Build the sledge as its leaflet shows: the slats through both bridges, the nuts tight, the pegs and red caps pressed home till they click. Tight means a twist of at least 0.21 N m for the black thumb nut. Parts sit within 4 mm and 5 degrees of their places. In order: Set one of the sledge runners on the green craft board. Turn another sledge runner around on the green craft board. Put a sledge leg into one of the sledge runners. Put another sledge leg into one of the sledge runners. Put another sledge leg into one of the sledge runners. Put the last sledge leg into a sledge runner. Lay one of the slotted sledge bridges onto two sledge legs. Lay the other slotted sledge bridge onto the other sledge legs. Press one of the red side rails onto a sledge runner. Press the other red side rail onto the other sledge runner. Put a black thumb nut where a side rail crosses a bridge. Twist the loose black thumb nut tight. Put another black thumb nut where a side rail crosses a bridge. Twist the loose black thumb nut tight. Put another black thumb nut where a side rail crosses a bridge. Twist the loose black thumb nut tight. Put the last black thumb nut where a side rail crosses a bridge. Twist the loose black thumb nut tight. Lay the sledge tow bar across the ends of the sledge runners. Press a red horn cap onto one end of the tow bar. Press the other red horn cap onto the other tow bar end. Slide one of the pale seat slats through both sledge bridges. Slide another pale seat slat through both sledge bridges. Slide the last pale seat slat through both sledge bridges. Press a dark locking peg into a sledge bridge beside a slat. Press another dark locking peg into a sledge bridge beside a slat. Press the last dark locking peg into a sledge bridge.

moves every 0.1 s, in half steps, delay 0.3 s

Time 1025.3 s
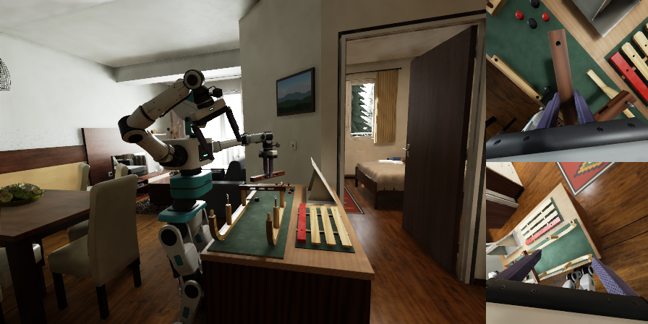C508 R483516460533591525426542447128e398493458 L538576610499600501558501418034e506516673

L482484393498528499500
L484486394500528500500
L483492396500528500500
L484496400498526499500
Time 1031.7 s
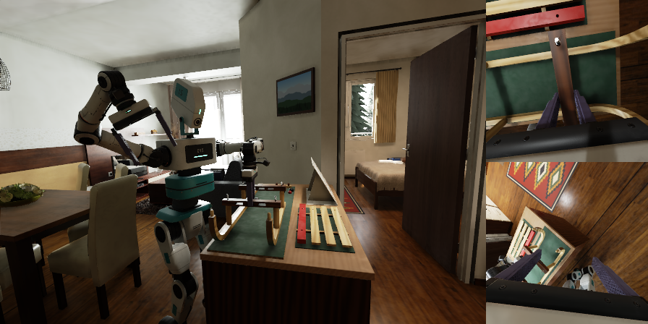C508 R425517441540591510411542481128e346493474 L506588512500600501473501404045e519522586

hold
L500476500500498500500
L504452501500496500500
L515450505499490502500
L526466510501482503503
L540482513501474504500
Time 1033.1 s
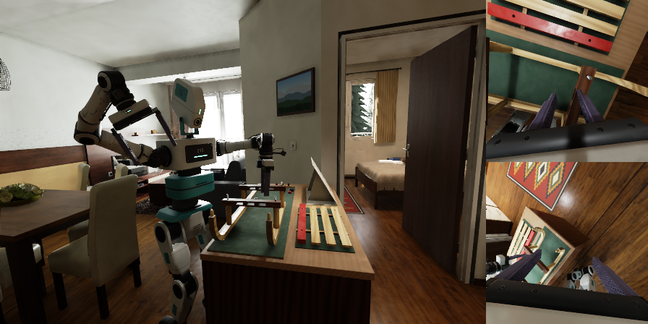C508 R425517441540591510411542481128e346493474 L524578518493600499518500402052e523518593

L554526515498462506500
L554538515496462505500
L556544516497464503500
L555546513497464503500
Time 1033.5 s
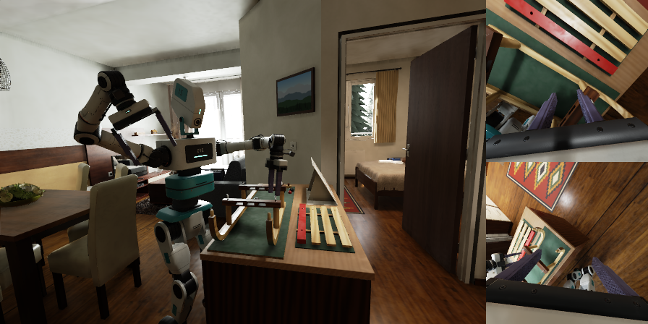C508 R425517441540591510411542481128e346493474 L536580522489599495545500411052e525520597

L555546513495464503500
L555548513495464503500
L556546514495462503500
L556546514495462503500
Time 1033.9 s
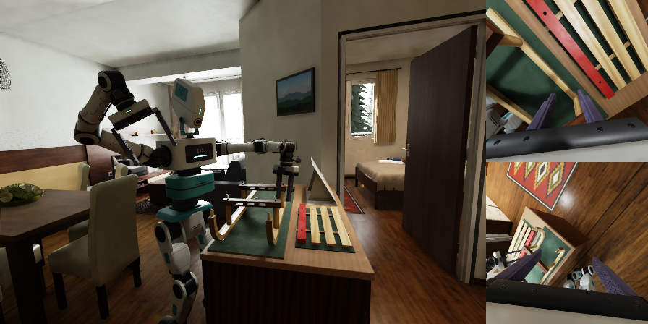C508 R425517441540591510411542481128e346493474 L550591525488599489571500429055e528527602

L556546514495464503500
L555546513496464501500
L551544512496466501500
L541534511496474501500
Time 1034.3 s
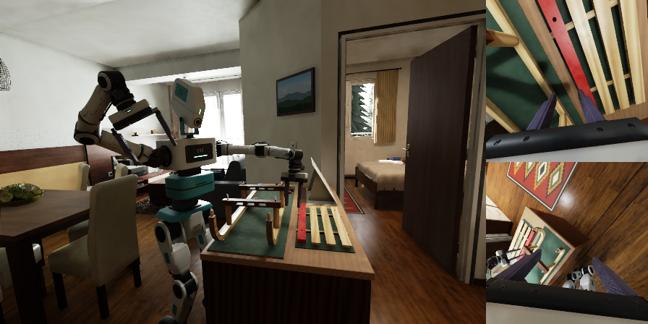C508 R425516441540591510411542481128e346493474 L561601528489598483586500449055e528531604

L527522507496484499500
L516512503498490499500
L508506502
hold
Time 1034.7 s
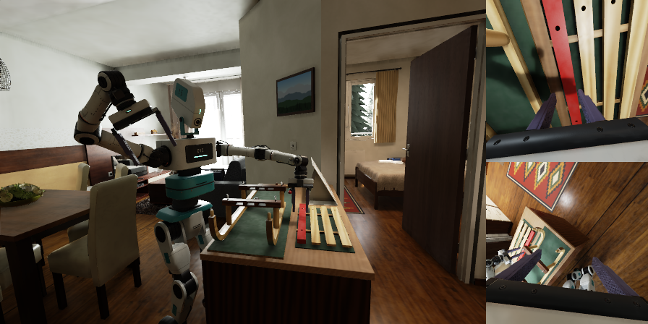C508 R425517441540591510411542481128e346493474 L571609531492597477595501470055e528536603

hold
hold
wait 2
L503514499
L503528499501498498500
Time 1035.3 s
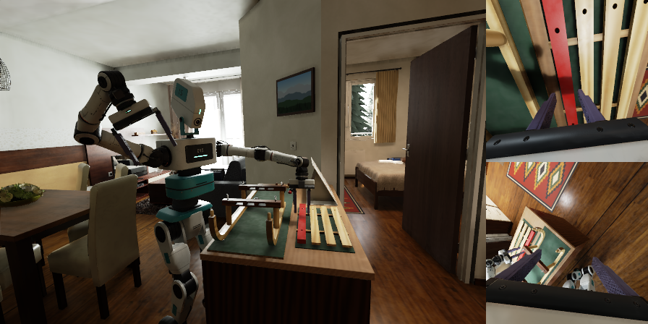C508 R425516441540591510411542481128e346493474 L572610531493597477596500473055e528537603

L500534500
L502530501
L502518501
hold
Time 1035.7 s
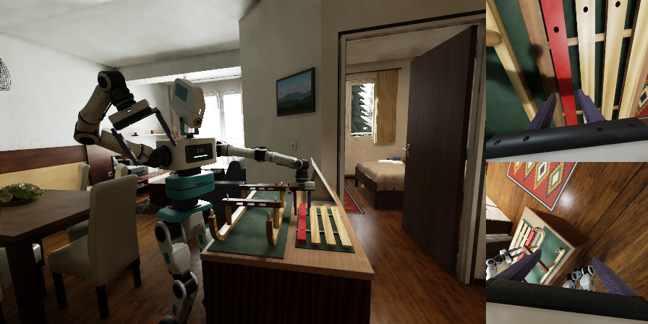C508 R425517441540591510411542481128e346493474 L572614531494597477596500473055e527538602

hold
L500500500500500500460
L500500500500500500460
L498500499500500500460
L500500500500500500460
L500500500500500500490
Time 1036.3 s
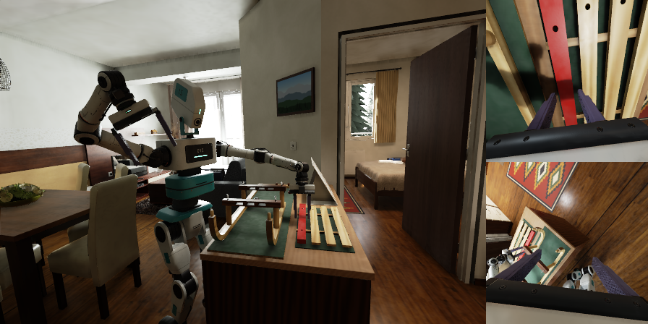C508 R425516441540591510411542481128e346493474 L573617531494597477596500474055e526540602

L500500500500500500490
L500500500500500500490
hold
hold
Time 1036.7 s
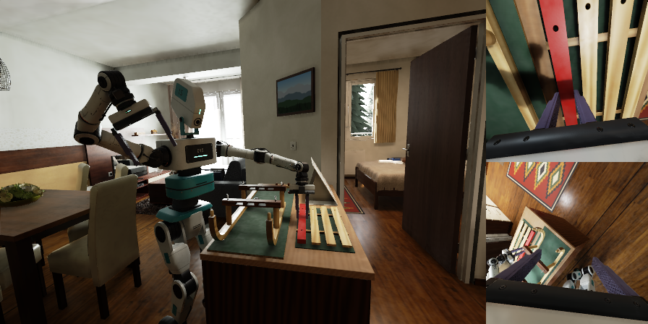C508 R425517441540591510411542481128e346493474 L572617531494597477596500473035e526540602

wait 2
L496476501
L491448503
L479422506
L468410509
L461406511
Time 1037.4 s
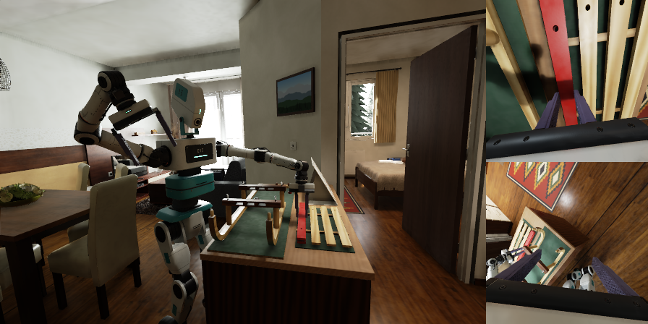C508 R425517441540591510411542481128e346493474 L572614531494597477596499474035e527539603

L458406512
L458404512
L456406511e503454530
L450414513e501454530
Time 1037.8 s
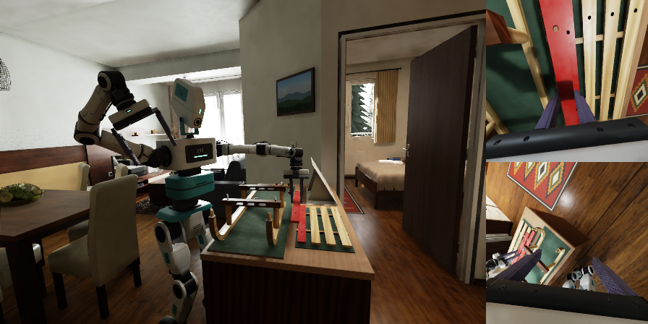C508 R425517441540591510411542481128e346493474 L564592533495597477596499474035e531528615

L438426516
L422452521
L410474524
L403490528
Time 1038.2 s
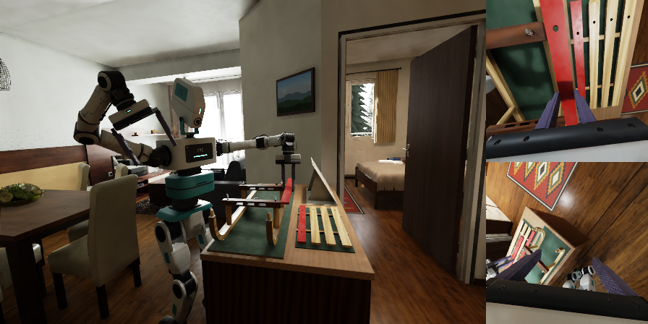C508 R425517441540591510411542481128e346493474 L554575536495597477597499474035e532520621

L401498527
L401502527
L401500527
L399500527
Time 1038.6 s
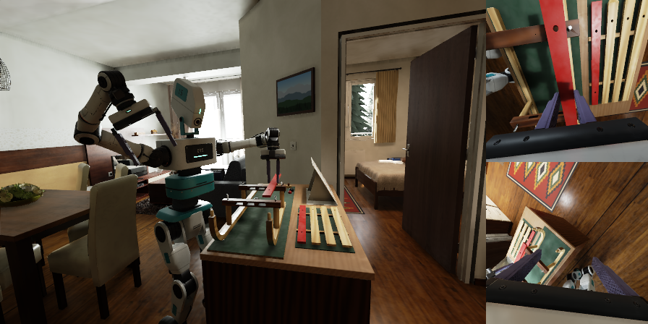C508 R425516441540591510411542481128e346493474 L532570542495597476597498474035e532517632

L399500527e497488510
L402500525e497484503
L408500525
L429498517
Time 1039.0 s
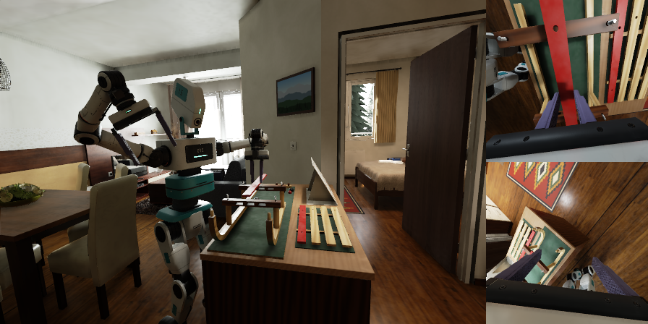C508 R425517441540591510411542481128e346493474 L513570548495597476597499474035e532517636

L455498511
L475500505
L487500502
hold
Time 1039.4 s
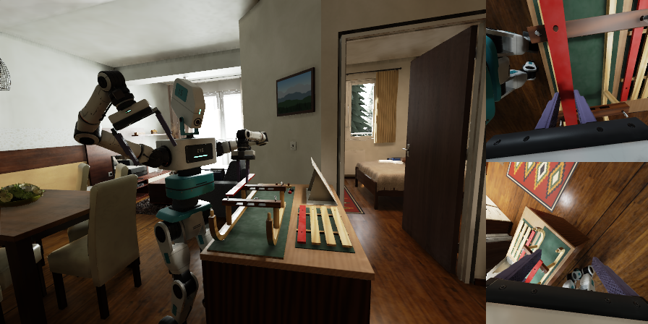C508 R425516441540591510411542481128e346493474 L495570553495597476596499474035e531514636

hold
hold
hold
L500500500
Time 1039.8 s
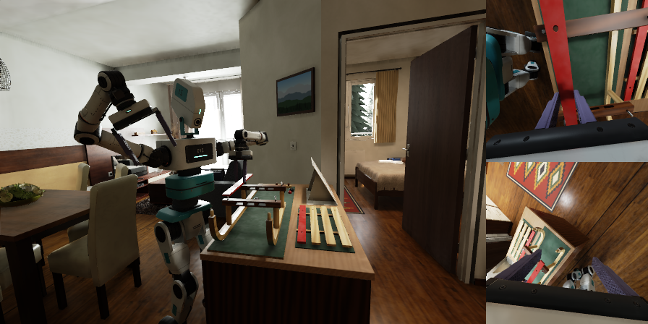C508 R425517441540591510411542481128e346493474 L493570553494597477596500474035e531514635

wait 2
L488506505
L477512507
L474514509
L474514509
L481516507
L491516501
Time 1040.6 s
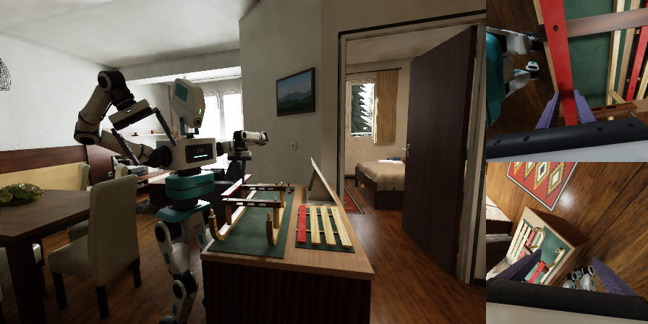C508 R425516441540591510411542481128e346493474 L490572554494597477596499474035e531514635

L498516499
L500516500
L500510500
hold
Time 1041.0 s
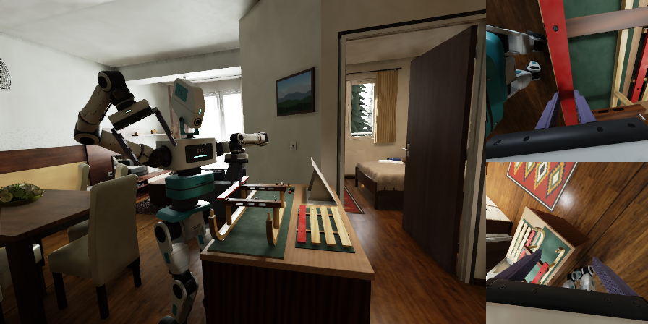C508 R425516441540591510411542481128e346493474 L486575555494597477596499474035e531515634

hold
hold
L500504500
L500508500
L500510500
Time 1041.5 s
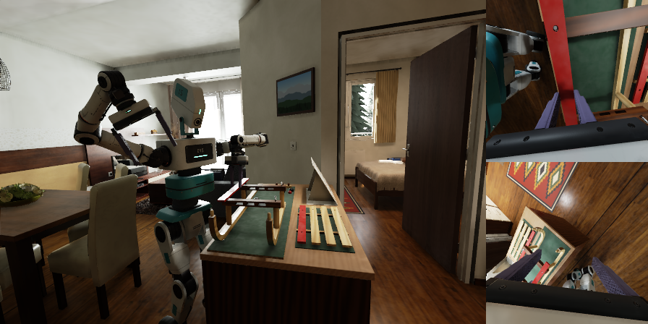C508 R425517441540591510411542481128e346493474 L486577555494597477596500474035e532516634

L501508498
L501508498
L500508500
L498510499
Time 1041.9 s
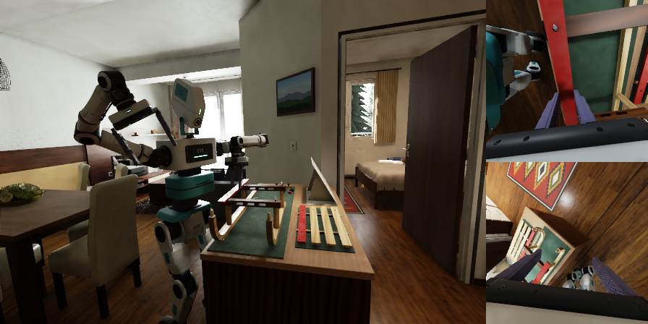C508 R425517441540591510411542481128e346493474 L486579555494597477596500474035e532517634

L500514500
L500500500
hold
hold
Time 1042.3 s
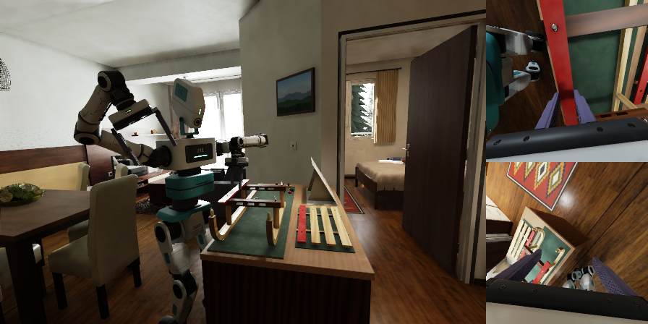C508 R425516441540591510411542481128e346493474 L486580555494597476596499474035e532518634

hold
hold
hold
L500500500502500501513
hold
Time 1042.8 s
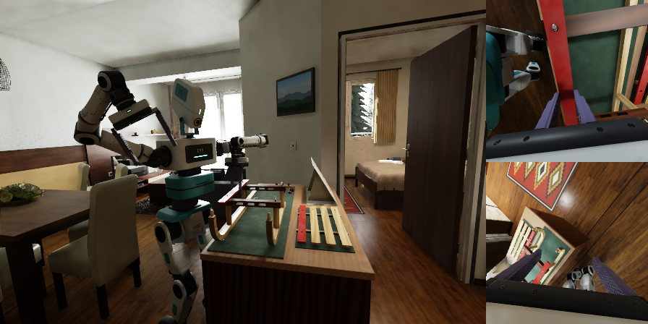C508 R425516441540591510411542481128e346493474 L486580555494597476596499474035e532518634

hold
hold
hold
hold
hold
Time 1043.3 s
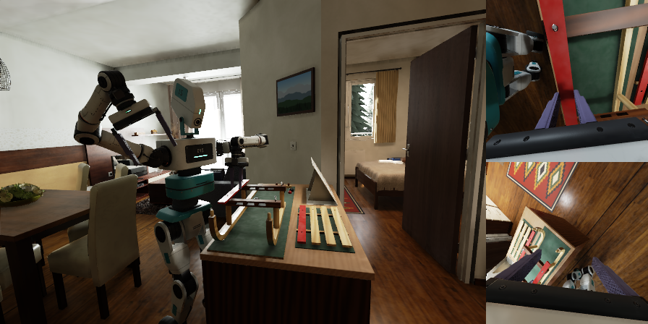C508 R425516441540591510411542481128e346493474 L486580555494597477596500474037e532518634

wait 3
L500506500
L498512499500500500460
L498510499500500500460
L500504500500500500460
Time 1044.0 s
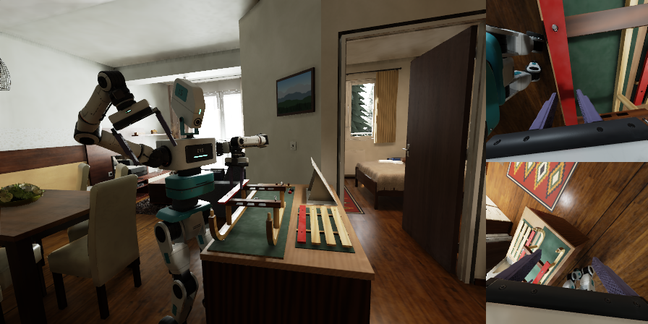C508 R425516441540591510411542481128e346493474 L486580555494597477596500474048e532518634

hold
hold
L500500500500500500490
L500500500500500500490
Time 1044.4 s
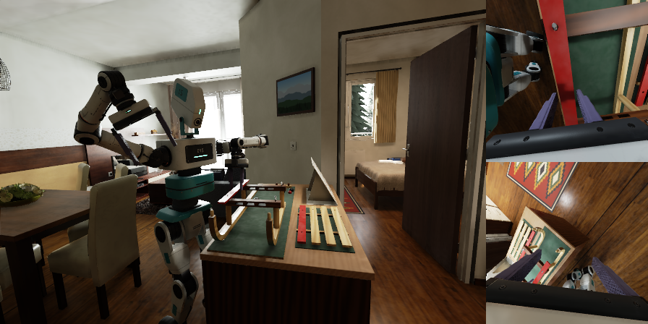C508 R425516441540591510411542481128e346493474 L486581555494597477596500474035e532519633

L500500500500500500490
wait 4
L500496500
L500494500
hold
L501498503
hold
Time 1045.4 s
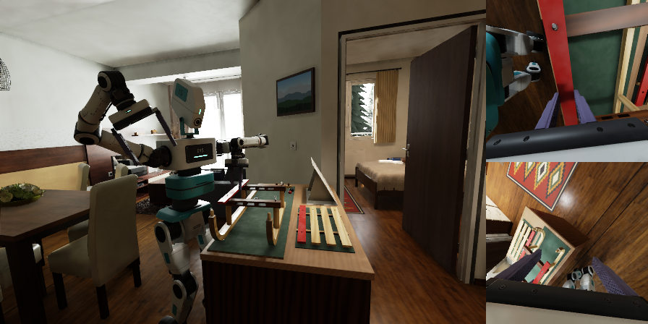C508 R425517441540591510411542481128e346493474 L486581555494597477596500474035e532518633

hold
hold
L500502500
L500504500
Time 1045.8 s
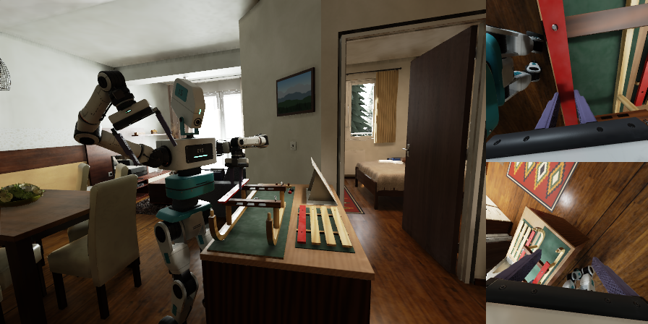C508 R425516441540591510411542481128e346493474 L486581555494597477596500474035e532518634

L500506500
L500508500
L500508500
L500506500
L500504500
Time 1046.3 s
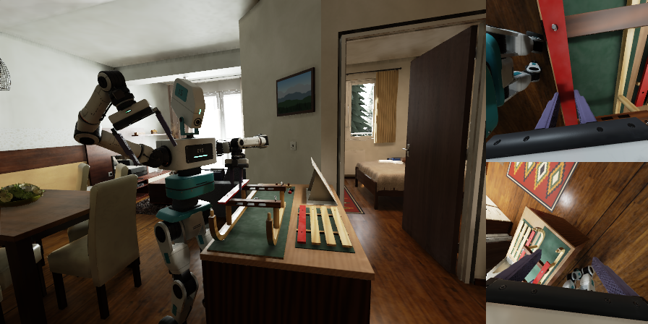C508 R425516441540591510411542481128e346493474 L486582555494597477596500474035e532519634

hold
hold
L499502502500500500513
hold
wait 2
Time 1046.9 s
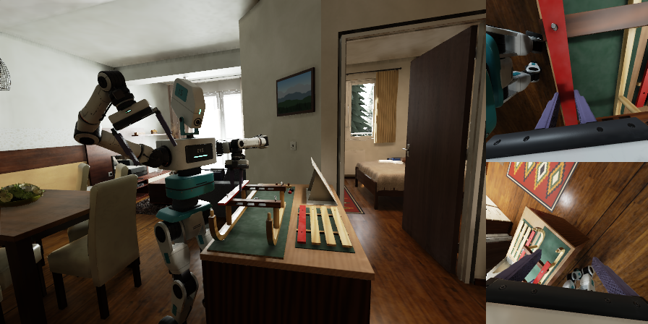C508 R425517441540591510411542481128e346493474 L486583555494597477596500474035e532520634

hold
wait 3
L505476497
L514456494
L539460489
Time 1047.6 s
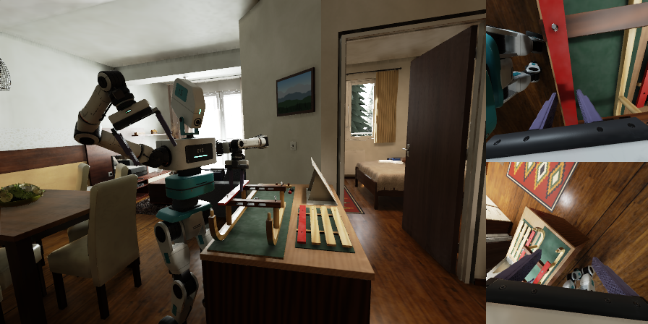C508 R425517441540591510411542481128e346493474 L486583556494597477596500474048e532520634

L565478481
L585502477
L595520474e501512511
L597536472500500500500
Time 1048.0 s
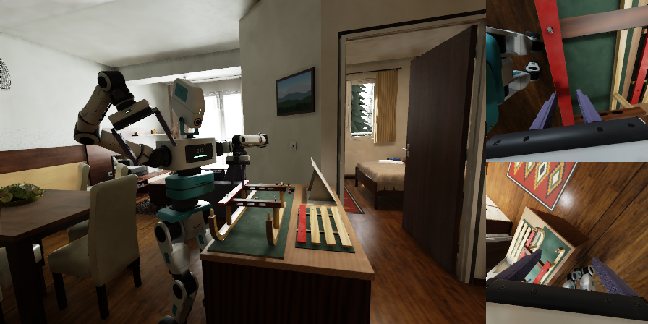C508 R425517441540591510411542481128e346493474 L493576554494597477596500474048e532518636

L595544474
L592550475
L593550473
L593550473
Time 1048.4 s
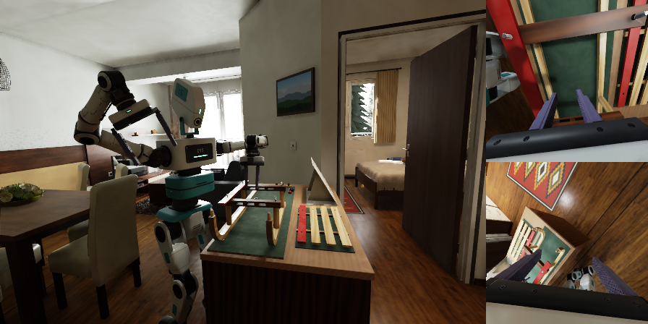C508 R425516441540591510411542481128e346493474 L511580549493597478596501473048e532520637

L593550473
L593550473
L592550475
L593550473
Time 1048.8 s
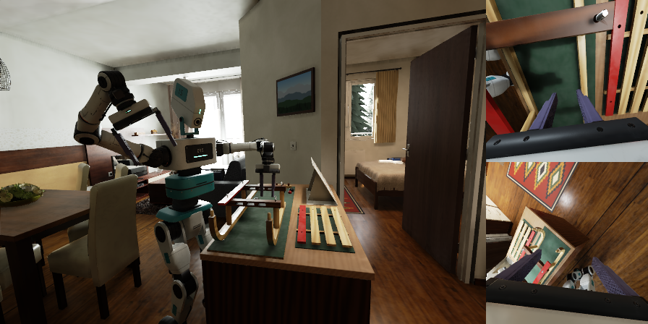C508 R425516441540591510411542481128e346493474 L531591543493597478596501473048e532526633

L591548472
L589548472
L584546472499500497500
L566534479
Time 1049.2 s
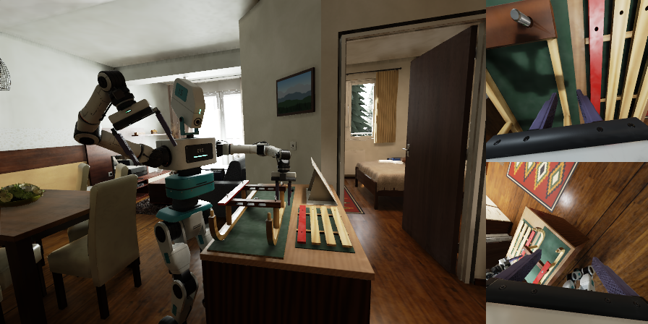C508 R425516441540591510411542481128e346493474 L552602538492597478596501473048e532532624

L543524484
L525512489
L513506494
hold
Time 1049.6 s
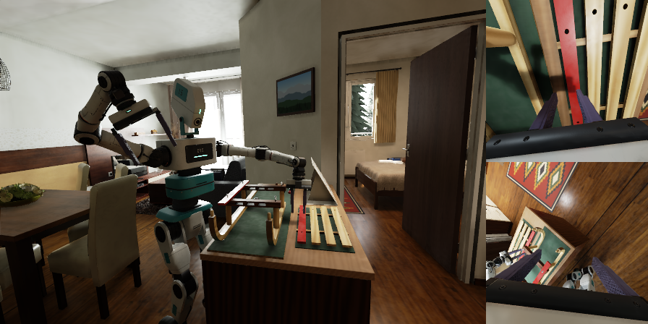C508 R425517441540591510411542481128e346493474 L570612532492597478596502473048e528538604

hold
hold
hold
hold
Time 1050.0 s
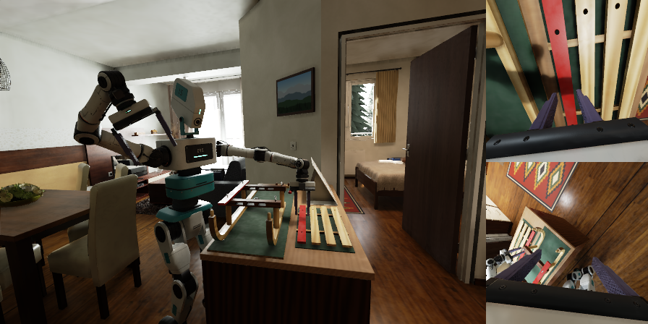C508 R425517441540591510411542481128e346493474 L573613531493597477596501473048e527538602

L501514498
L501528498498500499500
L499532497
L501528498
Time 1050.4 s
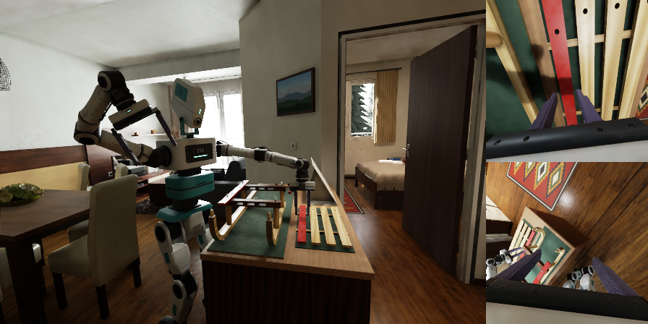C508 R425516441540591510411542481128e346493474 L573613531494597477596500473048e527538602

L501516498
L500506500
hold
L502500501500500500460
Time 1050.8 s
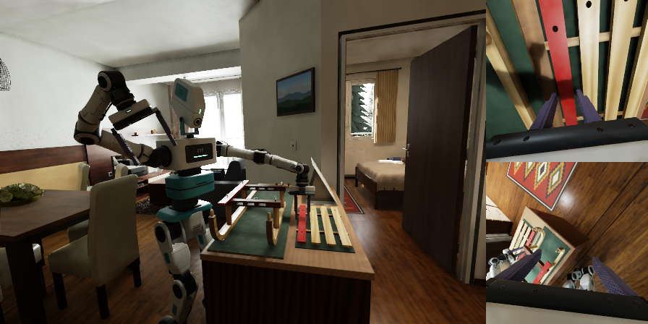C508 R425517441540591510411542481128e346493474 L573620531493597477596500473048e525542600

L500500500500500500460
L498498499500500500460
hold
L503500499500500500490
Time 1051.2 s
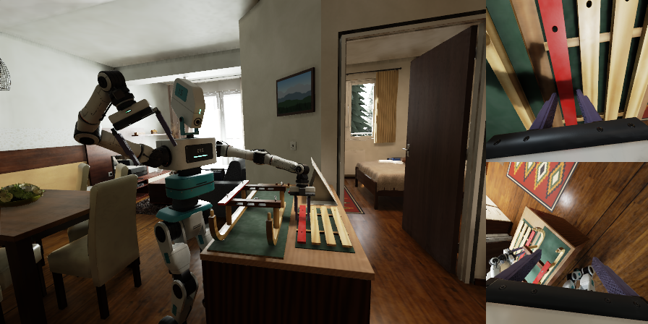C508 R425516441540591510411542481128e346493474 L573620531494597477596500473048e525542600

L503500499500500500490
L500500500500500500490
hold
hold
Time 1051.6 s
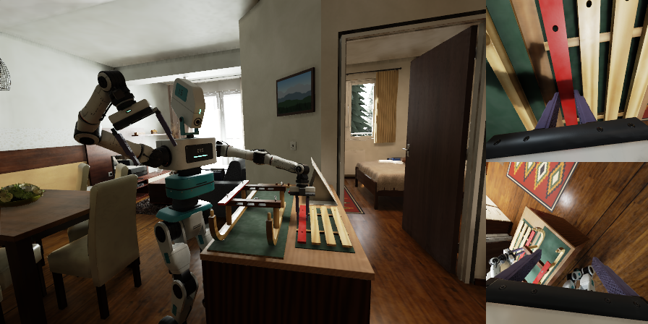C508 R425516441540591510411542481128e346493474 L573620531493597477596500473035e525542600

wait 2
L493476502
L484450503
L475426507
L467414511
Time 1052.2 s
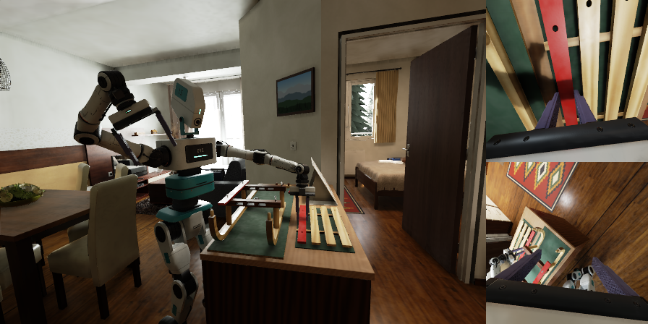C508 R425517441540591510411542481128e346493474 L573620531493597477596500473035e525542600

L465408512499500502500
L462406513
Re500502500 L460406513e507450536
L461406511
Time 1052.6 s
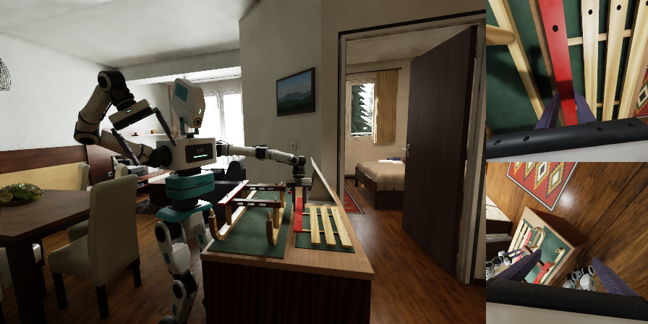C508 R425516441540591510411542481128e346493474 L568606532494597477596499473035e530535611

L458410512
L458418512
L465442510
L475464507
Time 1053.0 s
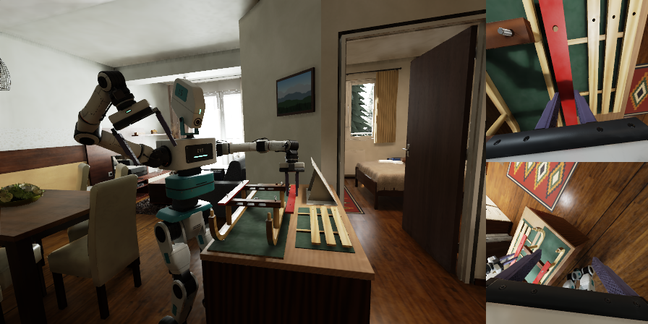C508 R425517441540591510411542481128e346493474 L558583535494597476596499474035e532522621

L484480503
L493490502
L498496499
hold
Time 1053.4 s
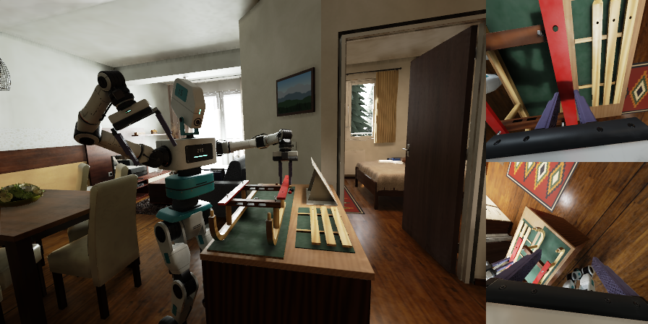C508 R425517441540591510411542481128e346493474 L551571537494597476596500474035e532518624

hold
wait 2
L488506505
L475510507
L470512507
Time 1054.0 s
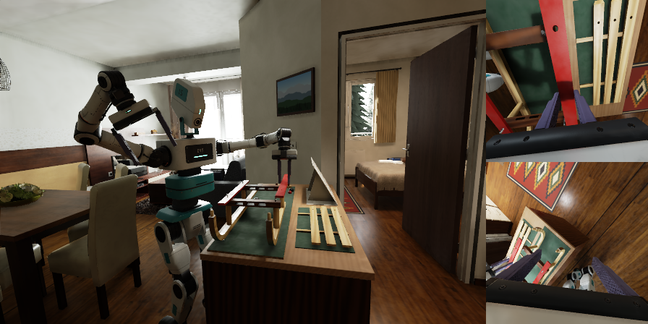C508 R425517441540591510411542481128e346493474 L551570537493597476596500473035e532518623

L472514508
L480516504
L491516501500500500500
L497518501
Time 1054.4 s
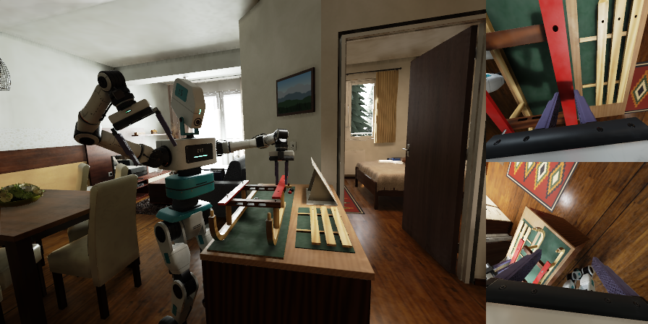C508 R425516441540591510411542481128e346493474 L547572538494597476596500474035e532519626

L499518502
L499520502
hold
hold
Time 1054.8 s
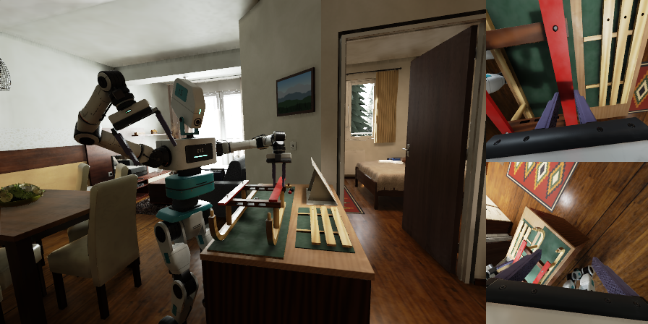C508 R425516441540591510411542481128e346493474 L544575539494597476596499473035e532520628

L499508502
L499496502
L499486502
L500478500
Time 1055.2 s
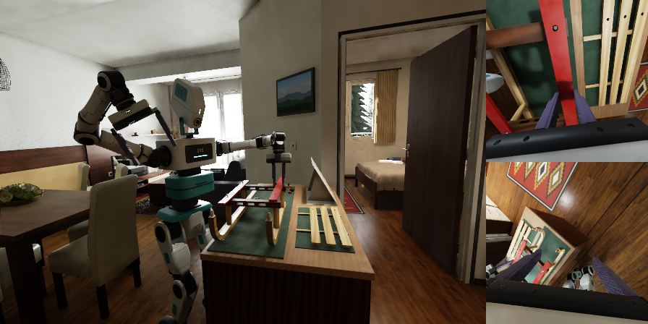C508 R425517441541591510411542481128e346493474 L544575539494597475596499473035e532520628

L499482497
L500492500
L500496500
hold
